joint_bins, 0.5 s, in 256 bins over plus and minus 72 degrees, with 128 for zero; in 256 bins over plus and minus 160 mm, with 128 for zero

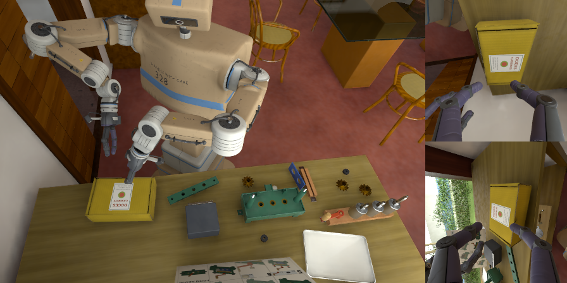R joints 109 29 -119 137 -42 -52 -30, 414 -95 199, 67 42 -62, -52 -33 -79, 50, tips 0 -33 146, 0 33 147. L joints 104 14 -95 94 -64 1 24, 450 23 206, 24 -36 -90, 85 52 2, 50, tips 0 34 146, 0 -33 146. Torso joints 533. Base. Camera 699 461 1047, -51 -24 -82, -49 87 5

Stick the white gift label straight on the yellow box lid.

128 128 128 128 128 128 128 101 128 128 128 128 128 128 129 129 129 129 127 129 128 102 128 128 128 128 128 128 128 128 128 128
